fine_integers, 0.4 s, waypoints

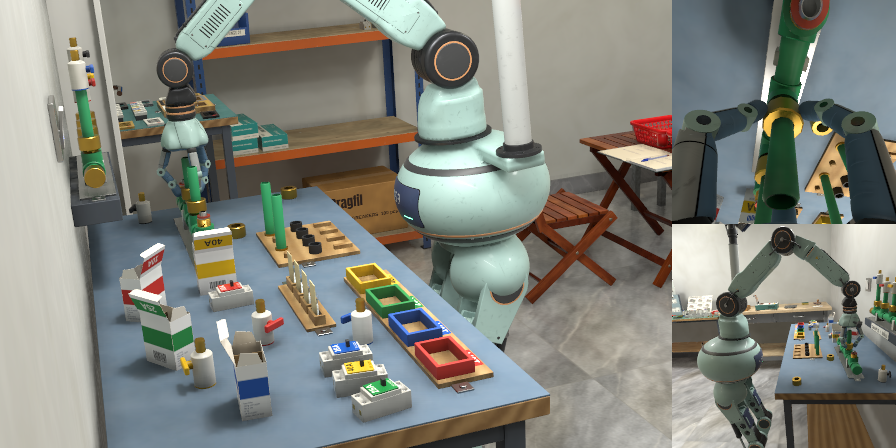R 549 -48 102, 0 0 -100, -95 31 0, 33, tips 0 -26 146, 21 12 146, -20 12 146. Base. Camera 714 1767 574, -24 -92 -30, -96 27 -8
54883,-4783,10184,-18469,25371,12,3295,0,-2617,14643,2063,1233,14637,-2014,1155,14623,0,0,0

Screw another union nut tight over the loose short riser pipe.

54911,-4770,10171,-10528,29555,-5,1795,0,-1567,14266,691,446,13997,-781,480,14056,-3,0,0
